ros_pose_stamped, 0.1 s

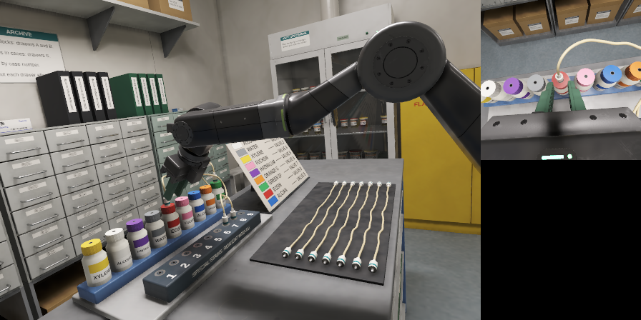R 866 25 160, 65 0 -76, -4 -100 -3, 23. Base. Camera 331 519 356, 53 -82 -19, -85 -52 -13
pose: {position: {x: 0.8660, y: 0.0254, z: 0.1596}, orientation: {x: -0.939, y: 0.023, z: -0.344, w: 0.007}}
gripper: {position: 0.0233}
base: {forward: 0.0000, left: 0.0000, turn_left: 0.000}

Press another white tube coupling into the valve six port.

pose: {position: {x: 0.8415, y: 0.0209, z: 0.1724}, orientation: {x: -0.948, y: 0.073, z: -0.307, w: 0.029}}
base: {forward: -0.0002, left: -0.0002, turn_left: 0.000}
